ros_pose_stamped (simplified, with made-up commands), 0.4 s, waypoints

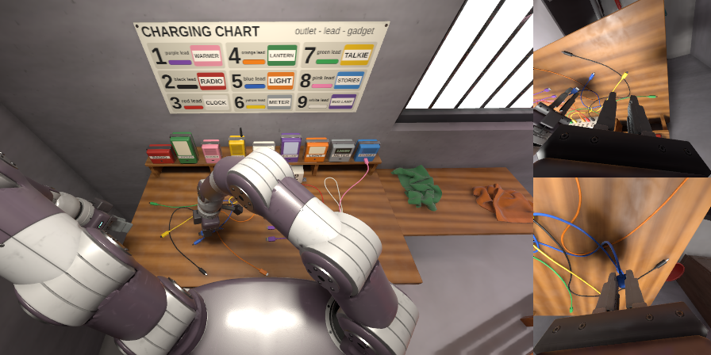R 337 205 912, -9 25 -96, -95 -32 1, 16. L 301 420 1028, 24 -20 -95, 48 87 -6, 23. Base. Head 0 52. Camera 17 3 1618, 61 0 -79, 0 -100 0
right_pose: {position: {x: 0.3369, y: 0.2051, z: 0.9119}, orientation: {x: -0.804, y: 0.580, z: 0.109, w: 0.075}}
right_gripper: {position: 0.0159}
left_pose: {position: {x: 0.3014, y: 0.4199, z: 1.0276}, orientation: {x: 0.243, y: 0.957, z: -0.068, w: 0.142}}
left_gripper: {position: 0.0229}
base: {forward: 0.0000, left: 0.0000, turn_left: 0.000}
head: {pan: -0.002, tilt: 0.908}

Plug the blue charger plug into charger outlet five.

right_pose: {position: {x: 0.3698, y: 0.1698, z: 0.9121}, orientation: {x: -0.706, y: 0.695, z: 0.094, w: 0.093}}
right_gripper: {position: 0.0000}
left_pose: {position: {x: 0.3012, y: 0.4199, z: 1.0277}, orientation: {x: 0.243, y: 0.957, z: -0.067, w: 0.142}}
base: {forward: 0.0001, left: 0.0000, turn_left: 0.000}
